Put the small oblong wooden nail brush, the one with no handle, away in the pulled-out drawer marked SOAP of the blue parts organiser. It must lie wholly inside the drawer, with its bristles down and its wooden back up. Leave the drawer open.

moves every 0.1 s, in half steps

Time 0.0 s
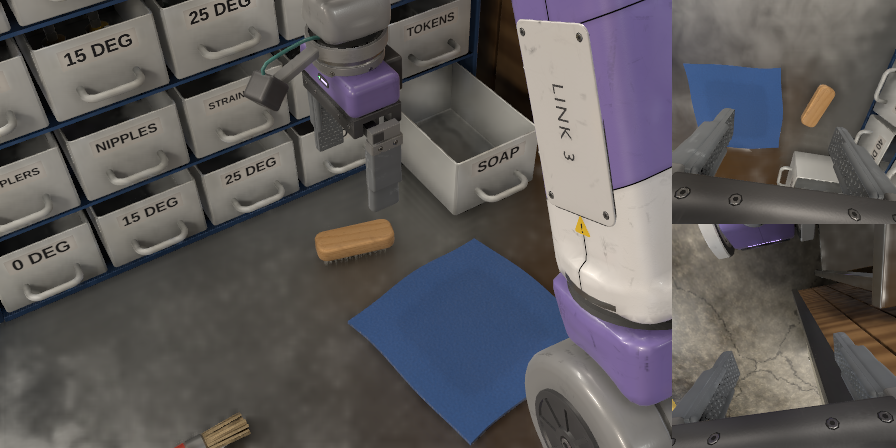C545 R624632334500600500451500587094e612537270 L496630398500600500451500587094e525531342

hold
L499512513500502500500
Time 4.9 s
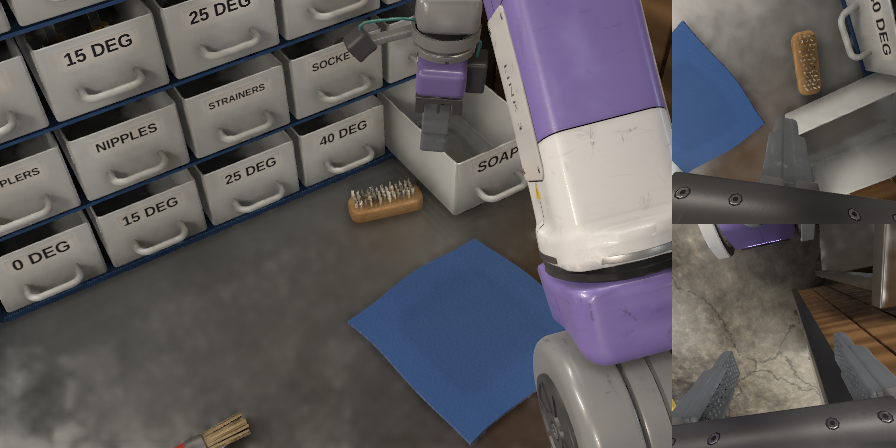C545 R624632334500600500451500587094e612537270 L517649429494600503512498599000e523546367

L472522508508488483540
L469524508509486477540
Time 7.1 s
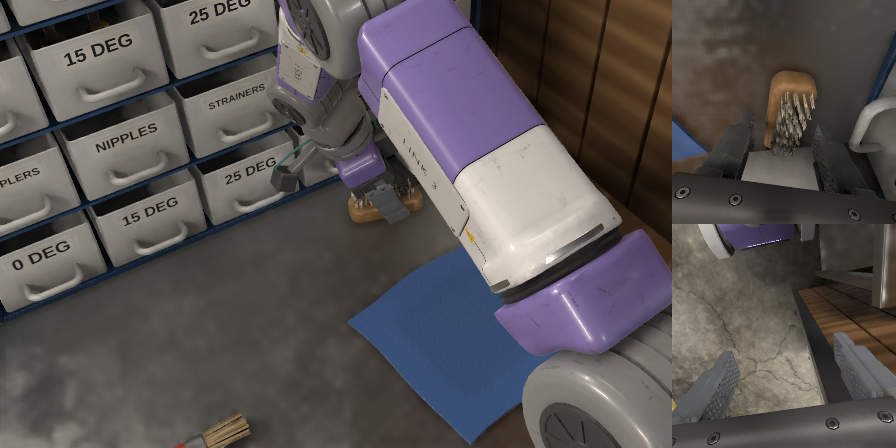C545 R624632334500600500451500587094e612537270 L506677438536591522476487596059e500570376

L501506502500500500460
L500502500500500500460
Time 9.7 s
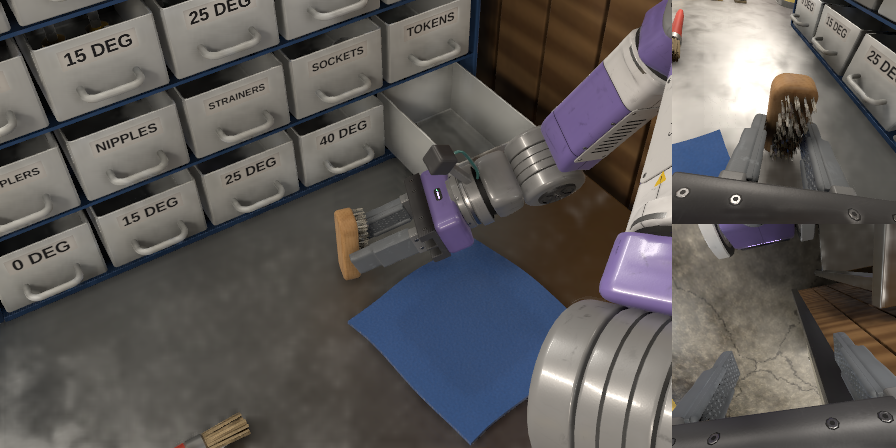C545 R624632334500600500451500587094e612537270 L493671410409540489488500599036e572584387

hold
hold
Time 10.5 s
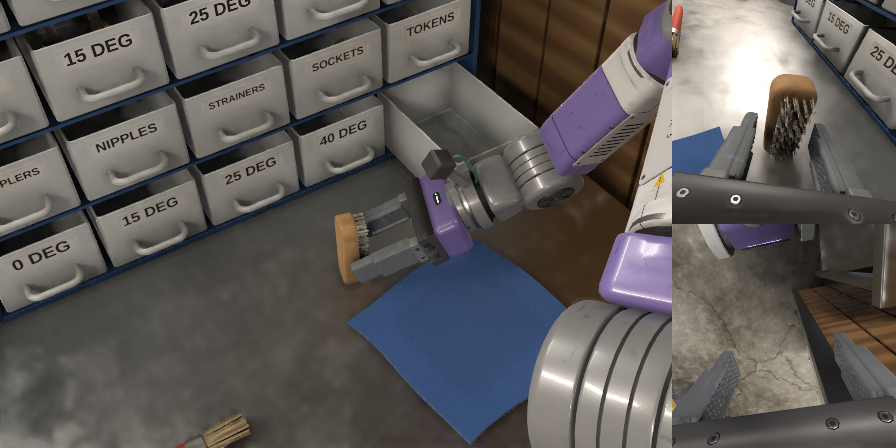C545 R624632334500600500451500587094e612537270 L493672410409541489488500599059e572584387

L500500500500500500533
hold
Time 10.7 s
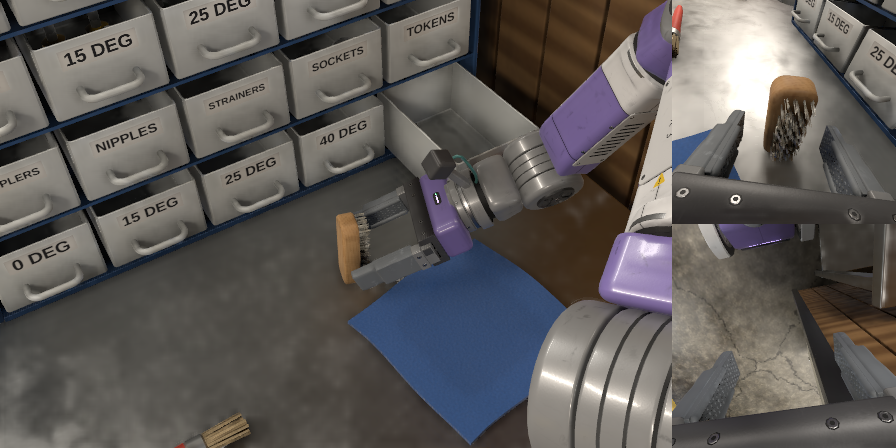C545 R624632334500600500451500587094e612537270 L493672410409541489488500599077e572584387

hold
hold
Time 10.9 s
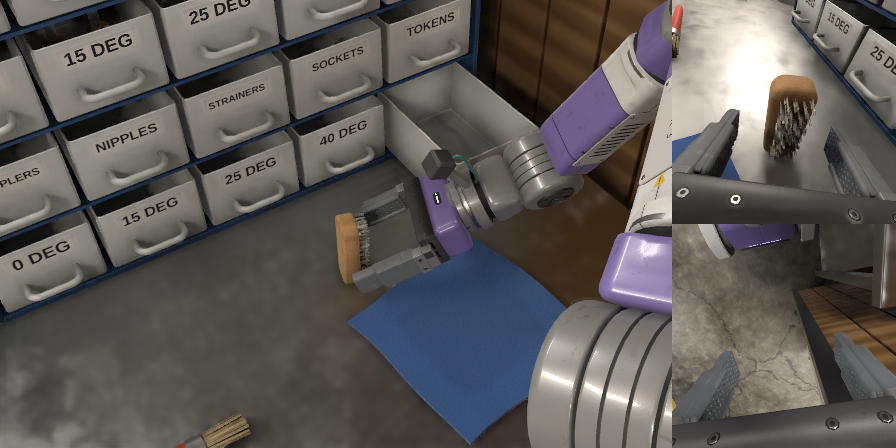C545 R624632334500600500451500587094e612537270 L493672410409541489488500599085e572584387

hold
L511494502505498497500
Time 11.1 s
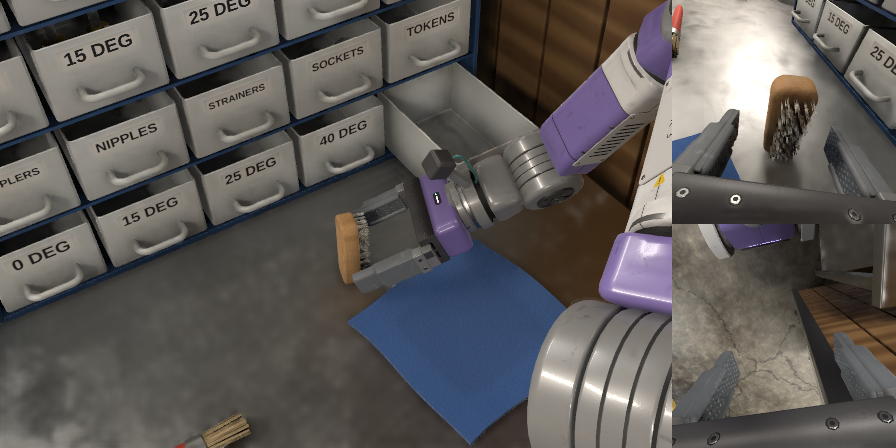C545 R624632334500600500451500587094e612537270 L493672410409541489488500599085e572584387

L532484506513494491500
L540474507527488483500
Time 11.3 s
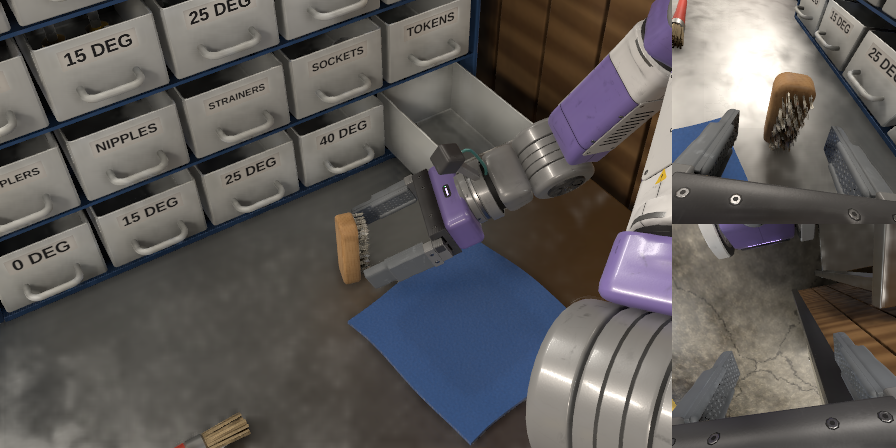C545 R624632334500600500451500587094e612537270 L497669411412546489485493599085e572581386

L534472504541480476500
L521474503547474470500
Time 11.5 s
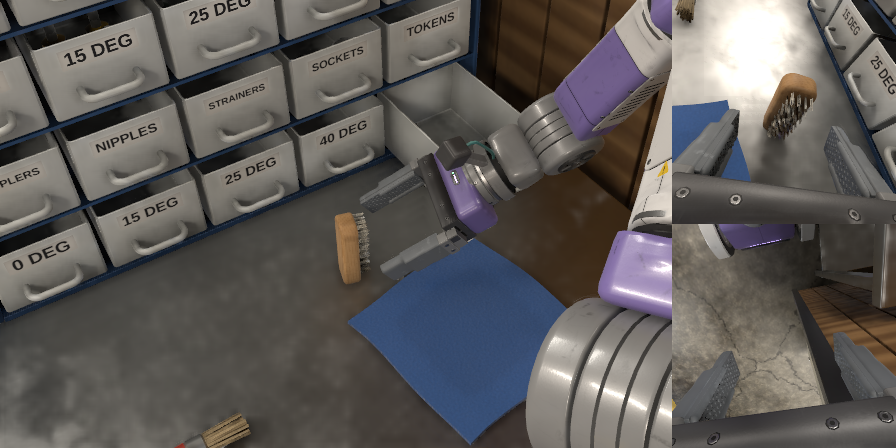C545 R624632334500600500451500587094e612537270 L501666411418556491475479594085e571572383

L514474503548470467500
L507474503546468468500
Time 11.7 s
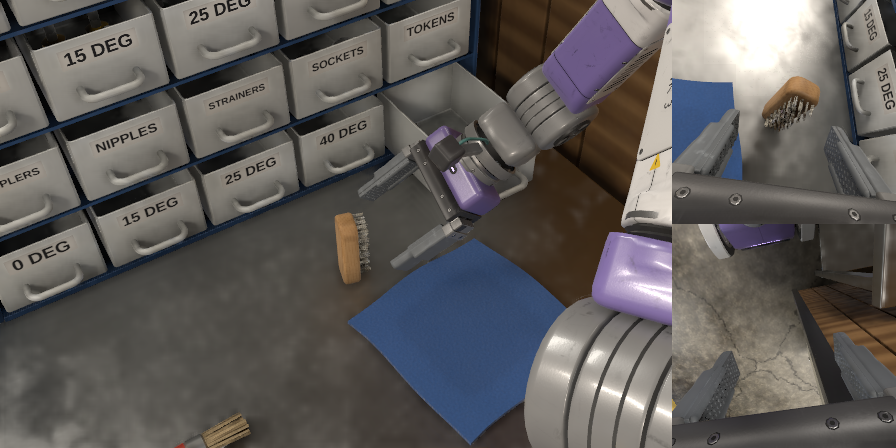C545 R624632334500600500451500587094e612537270 L502663411427568493461467586085e566563380

L503476501543466467500
L497476499539462465500
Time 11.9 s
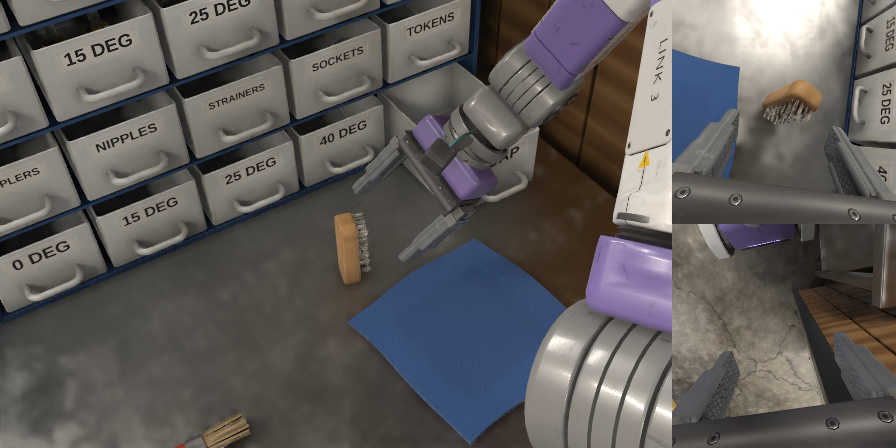C545 R624632334500600500451500587094e612537270 L502661411437578496445460573085e560556376

L492478498537460465500
L489480498534458464500
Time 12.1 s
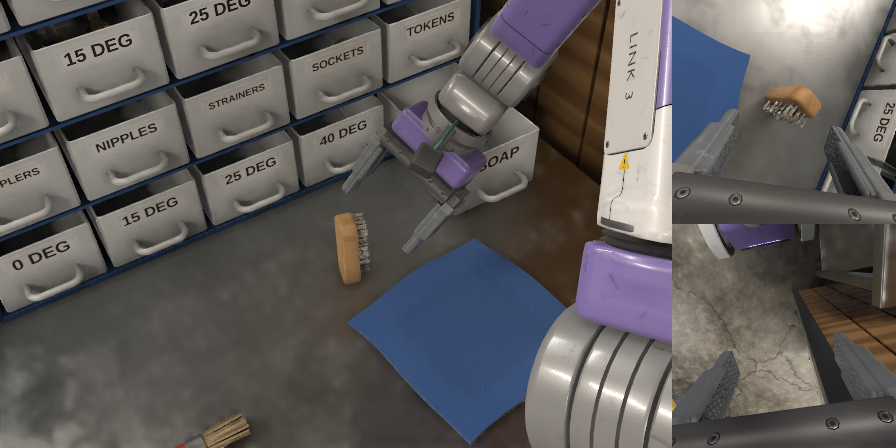C545 R624632334500600500451500587094e612537270 L501658411449586498429460558085e551549372

L488480496529456464500
L488482496527454464500
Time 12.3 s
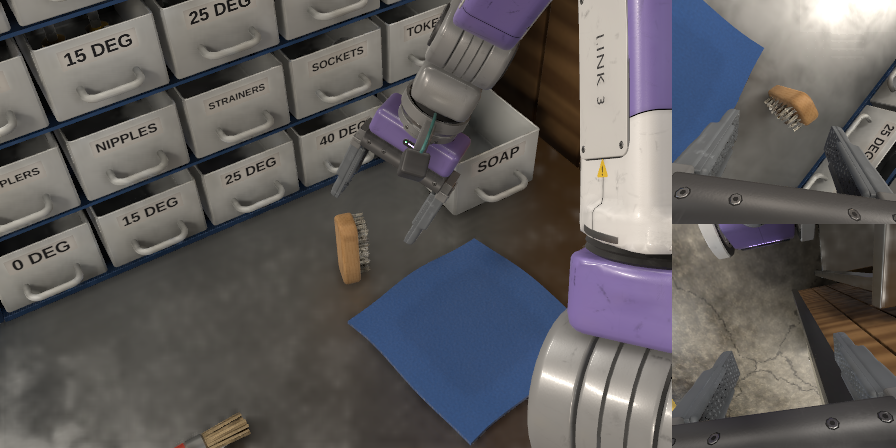C545 R624632334500600500451500587094e612537270 L500656411462592500415465540085e542545368

L483484496526454462500
L481486496521454463500
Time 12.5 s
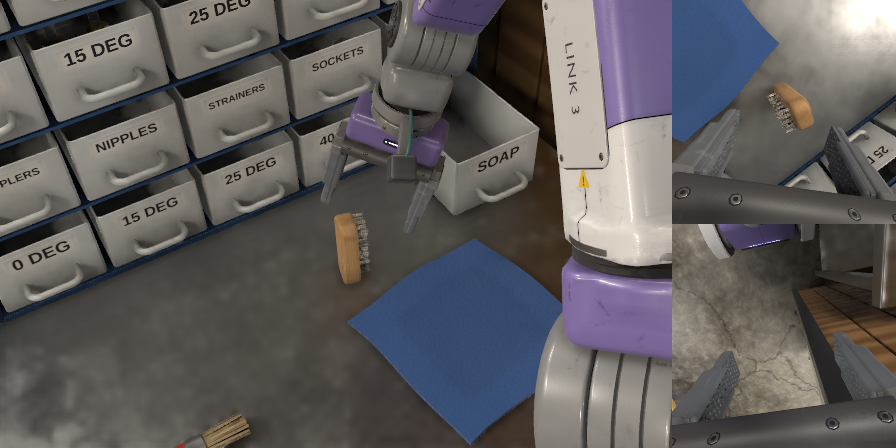C545 R624632334500600500451500587094e612537270 L498655410475597503405475521085e534542365

L480490494518452462500
L481492493515450460500
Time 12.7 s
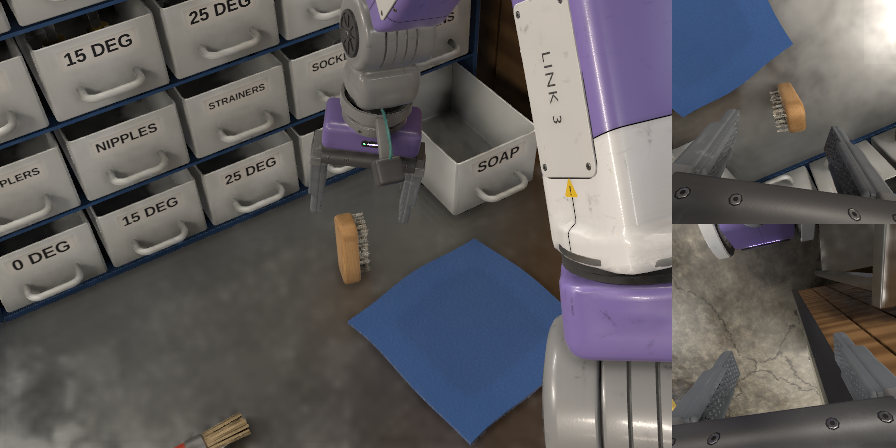C545 R624632334500600500451500587094e612537270 L495654410489599506401489502085e528541362

L480494494510450460500
L478496495507450460500
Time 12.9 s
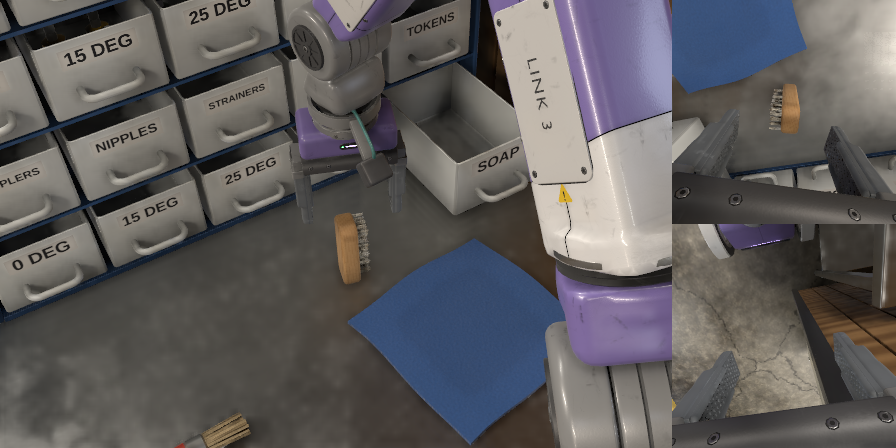C545 R624632334500600500451500587094e612537270 L493653409503600508402504483085e524541362

L478500495505450456500
L481502496502452456500
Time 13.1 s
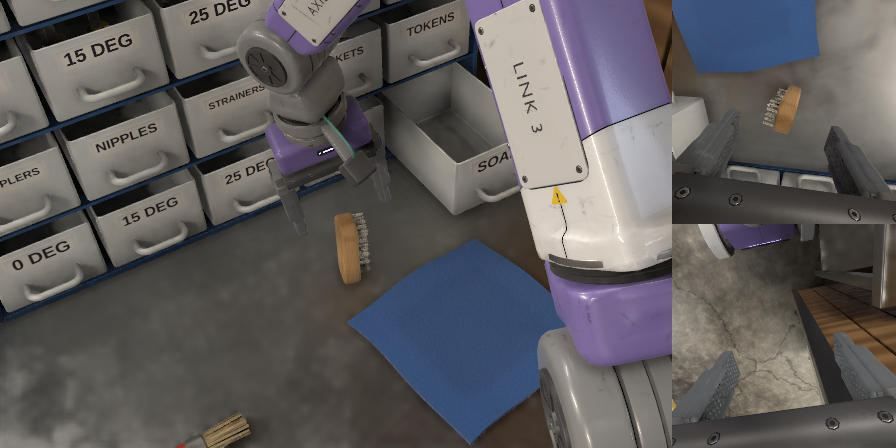C545 R624632334500600500451500587094e612537270 L491653408517598511409520465085e521543363

L481504496498452456500
L481508496494452457500
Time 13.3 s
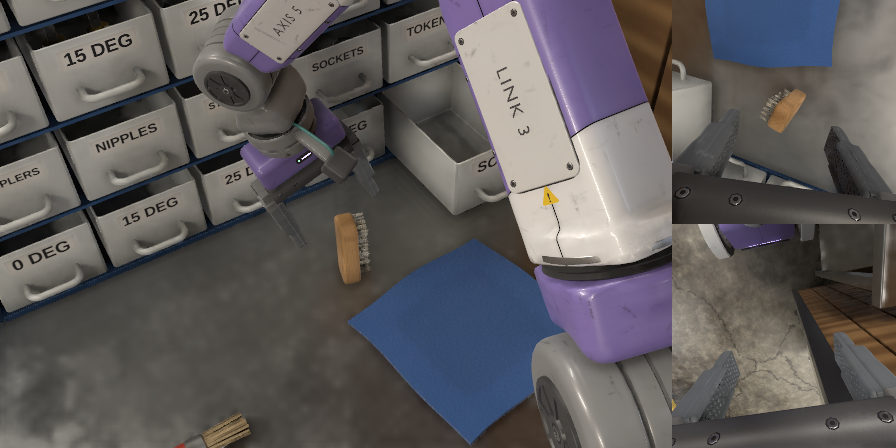C545 R624632334500600500451500587094e612537270 L489653408531594514421534449085e517547366

L481510496491454456500
L481512496487456454500
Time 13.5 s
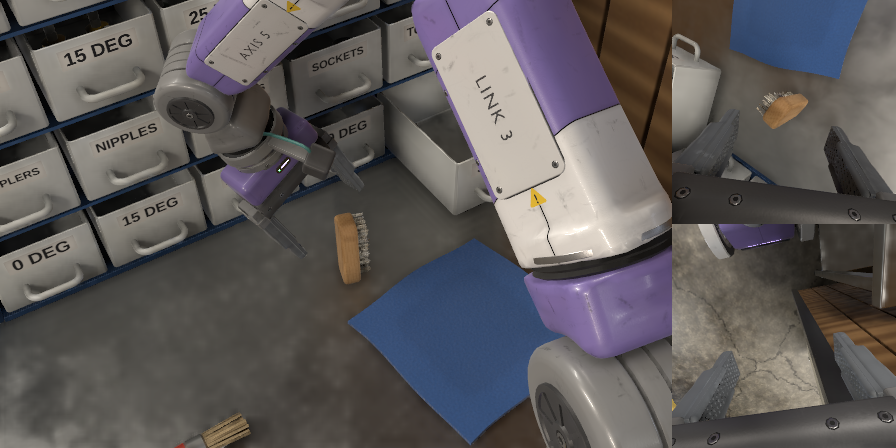C545 R624632334500600500451500587094e612537270 L486654408544588517438543435085e512553370

L483514496483458454500
L486516497480460454500
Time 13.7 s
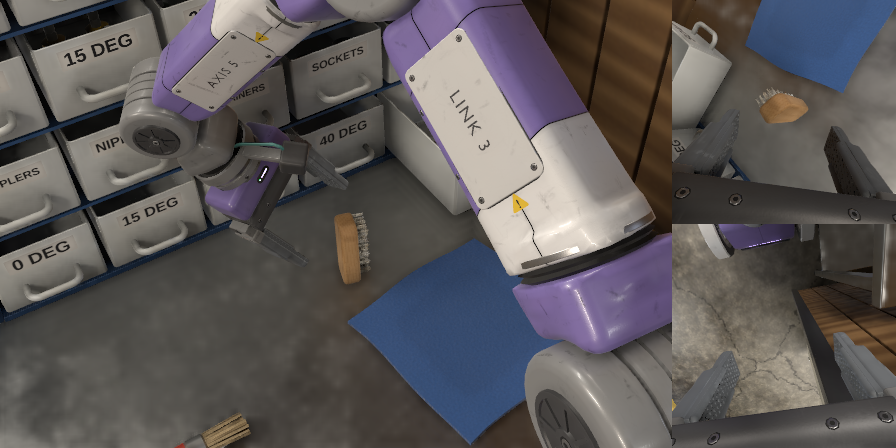C545 R624632334500600500451500587094e612537270 L485656407556581518457547423085e507560373

L488516496479462452500
L491518497476464451475
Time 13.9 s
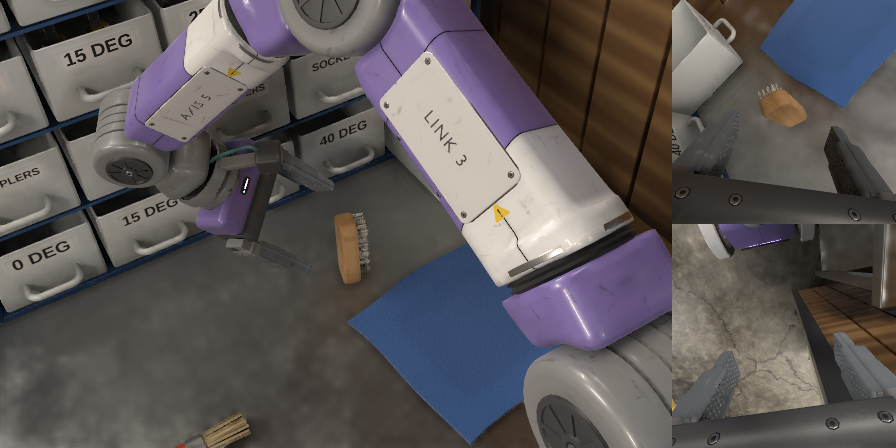C545 R624632334500600500451500587094e612537270 L483658407567571520478546414085e501568376

L493518497473466453500
L497520499470470453500
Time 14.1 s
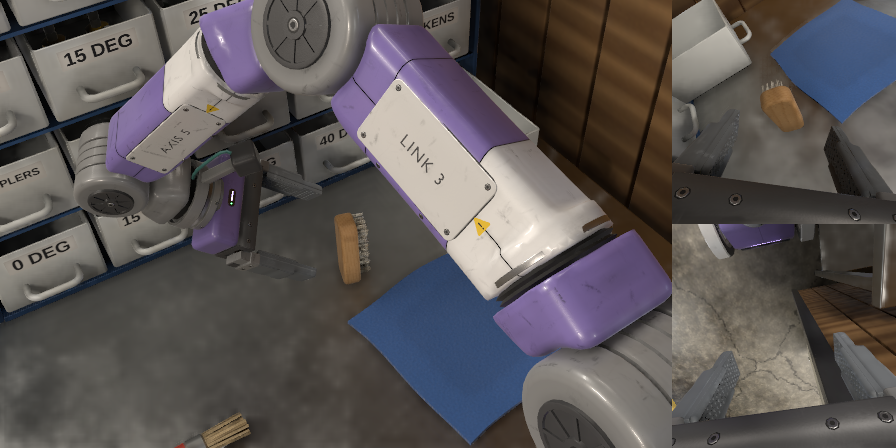C545 R624632334500600500451500587094e612537270 L482660407576561522496538408084e495576376

L501522502469472451500
L505522504467476452500e453574485
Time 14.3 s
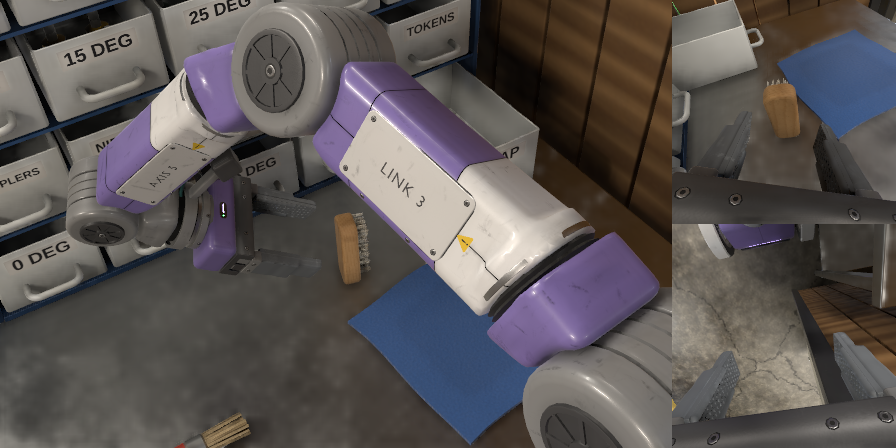C545 R624632334500600500451500587094e612537270 L483662407584548523512525404060e490585376

L510520505469480456500e454566480
L518518505473484462500e466550481
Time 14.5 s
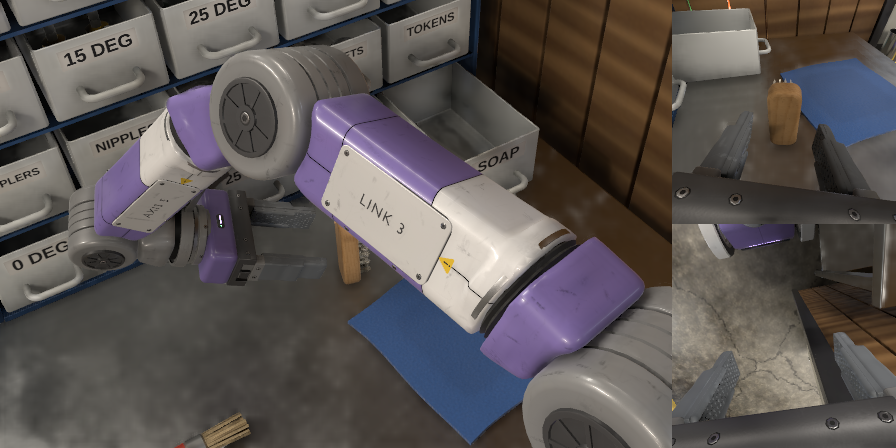C545 R624632334500600500451500587094e612537270 L484665408590537524521511403060e485592374

L526518507477490472500e486536493
L523512507486494483500e499522503
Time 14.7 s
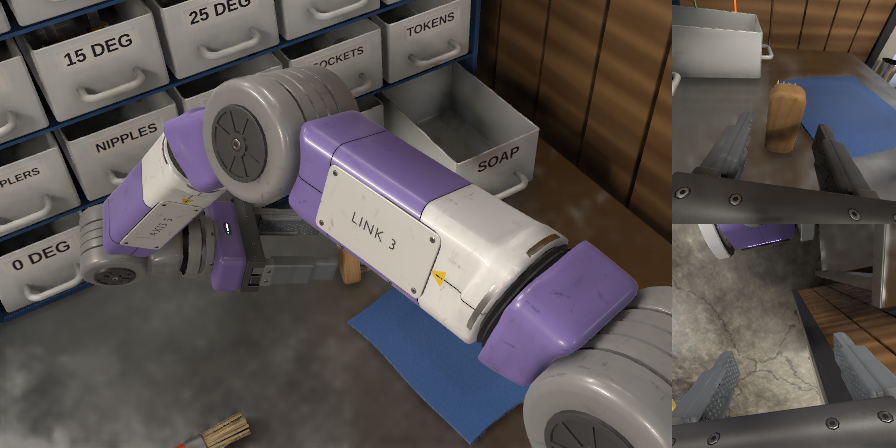C545 R624632334500600500451500587094e612537270 L487666408592530524525502403060e483597373

L512506504495498492500
hold
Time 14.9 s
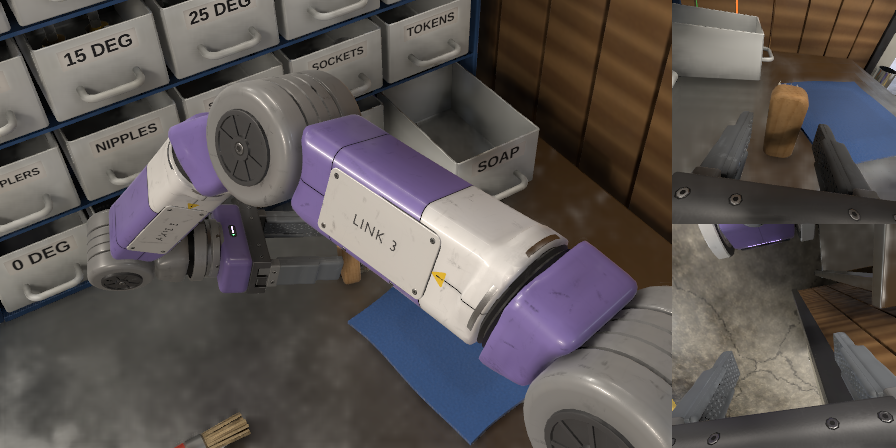C545 R624632334500600500451500587094e612537270 L488667409593528524525500403060e483598373

hold
L517510504
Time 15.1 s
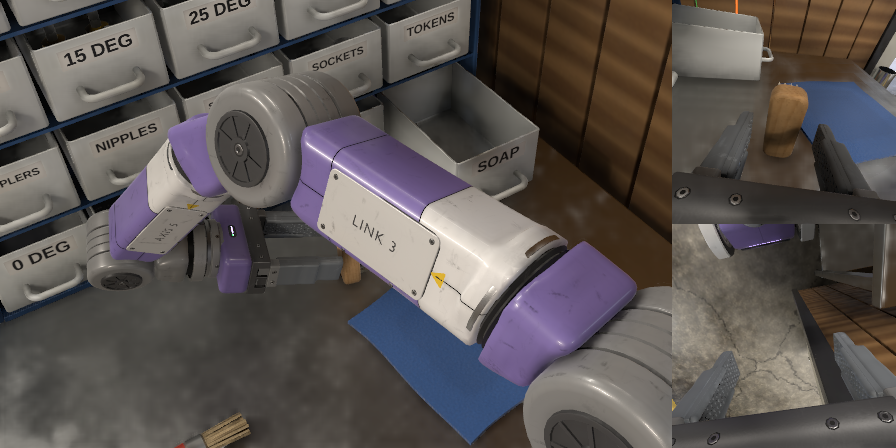C545 R624632334500600500451500587094e612537270 L488667409593529524525500403060e483598373

L531518508
L531516508
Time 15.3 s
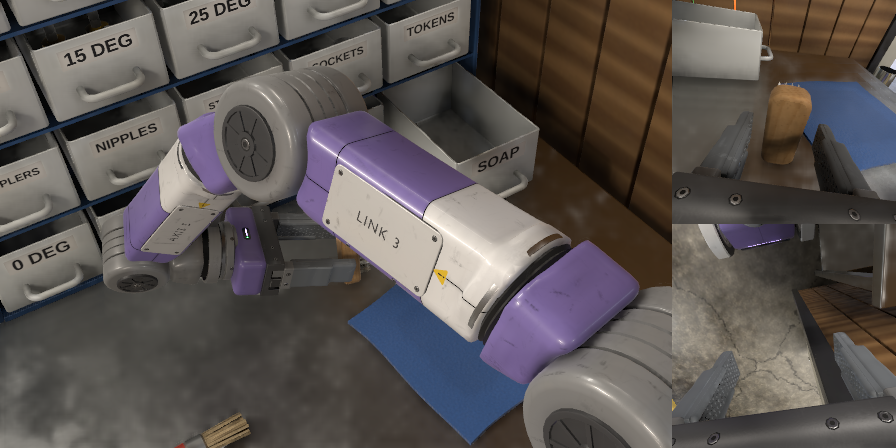C545 R624632334500600500451500587094e612537270 L492669410593528524525500403060e485598375

L523510507500500500460
L514506503500500500460
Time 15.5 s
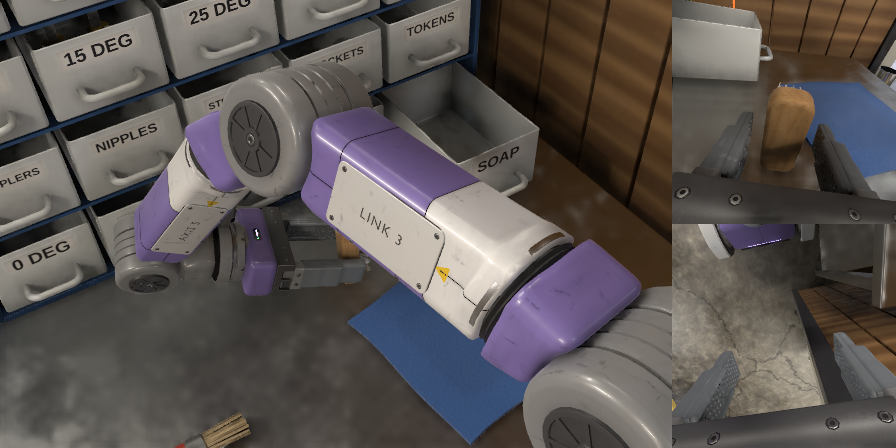C545 R624632334500600500451500587094e612537270 L494670410593528524525500403060e486598376

L506502501500500500460
hold
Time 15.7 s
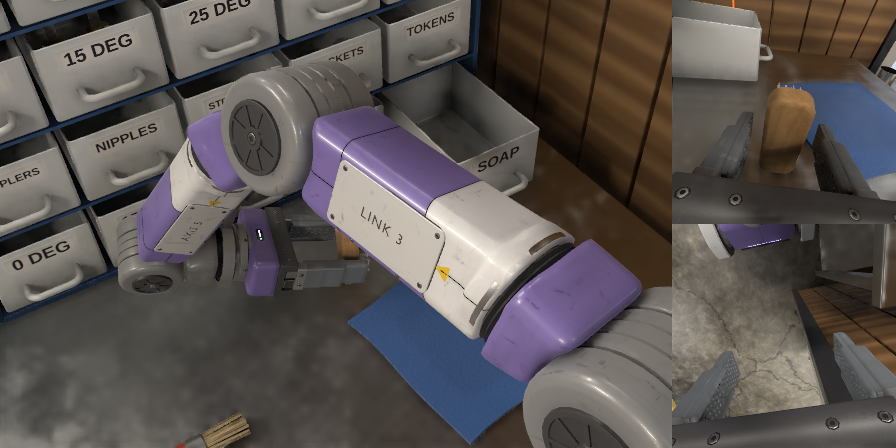C545 R624632334500600500451500587094e612537270 L495670410593528524525500403057e486598376

L500500500
L500500500500500500460
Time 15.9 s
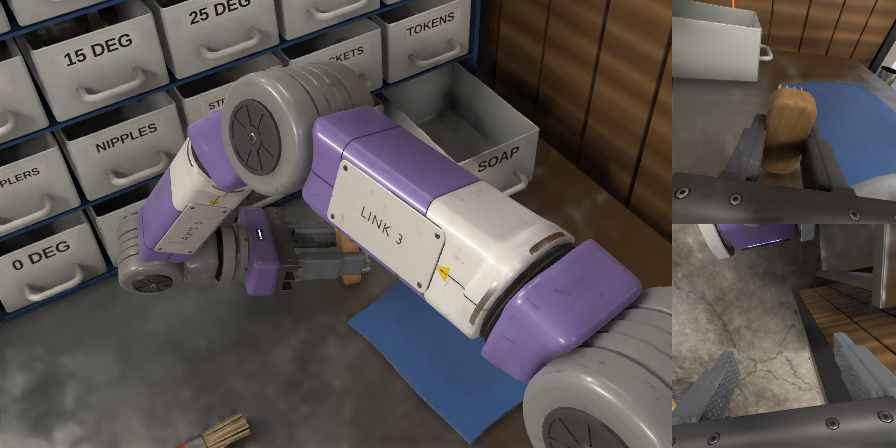C545 R624632334500600500451500587094e612537270 L495670410593528524525500403036e486598376

L500500500500500500464
hold
hold
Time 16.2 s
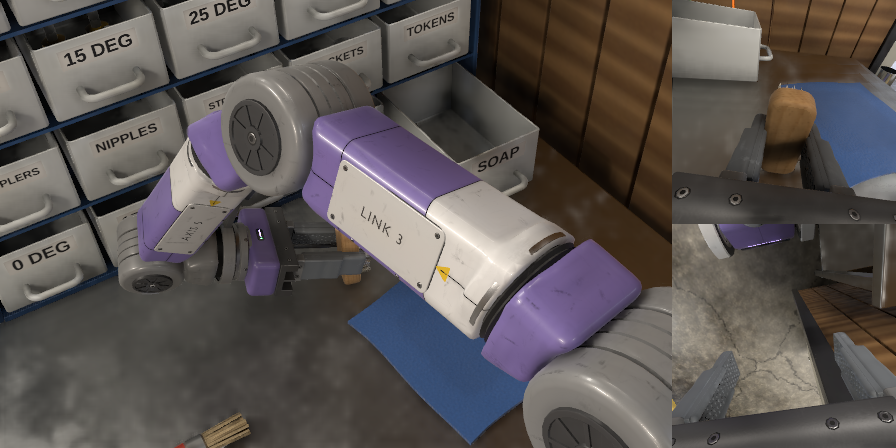C545 R624632334500600500451500587094e612537270 L495670410593528524525500403035e486598376

L502476503506500510500
L507452507512502523500
